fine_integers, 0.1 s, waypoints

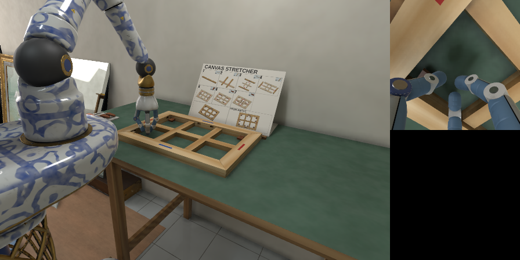R 437 53 32, -1 1 -100, 24 -97 -1, 18, tips 0 -21 146, 7 4 146, -19 11 148. Base. Camera -218 -581 404, 79 49 -38, 54 -84 3
43681,5283,3246,-31124,-3780,157,1808,0,-2148,14614,697,446,14637,-1859,1053,14784,0,0,0

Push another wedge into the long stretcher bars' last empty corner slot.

43816,5089,3689,-31209,-3637,69,1876,0,-2116,14655,617,443,14659,-1813,1025,14785,3,-58,-6
